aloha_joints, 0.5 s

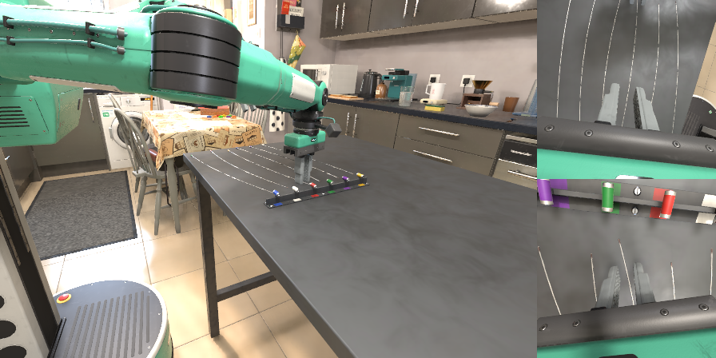R joints 86 40 -96 81 -92 81 109, 680 -268 862, -1 0 -100, -92 -38 1, 19. L joints 119 21 -123 98 124 -37 165, 612 -23 1017, 15 -49 -86, -96 -29 0, 20. Torso joints 600. Camera 340 -855 1124, 35 86 -37, 93 -37 2
[2.078, 0.372, -2.148, 1.711, 2.166, -0.642, 2.875, 0.18, 1.498, 0.697, -1.682, 1.411, -1.603, 1.411, 1.898, 0.17, 0.600]

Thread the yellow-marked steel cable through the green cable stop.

[2.078, 0.372, -2.147, 1.712, 2.166, -0.642, 2.876, 0.18, 1.498, 0.697, -1.682, 1.411, -1.602, 1.411, 1.898, 0.00, 0.600]
